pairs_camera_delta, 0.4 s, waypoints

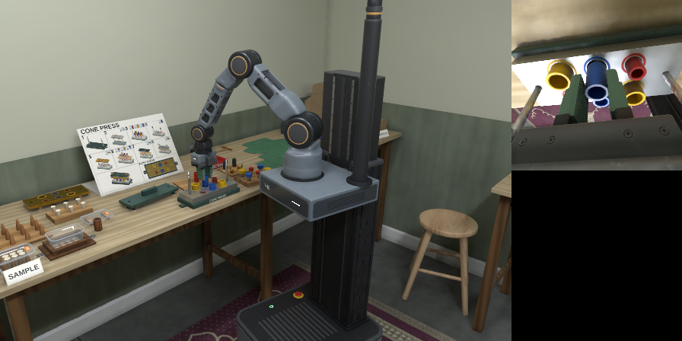R -212 21 1767, 1 93 36, 68 -27 68, 26. Base. Camera 733, -1 -94 -35

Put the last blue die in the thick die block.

position x=+0 y=+9 z=+3 grip=-26 | base forward=+0 left=+0 turn_left=+0.0
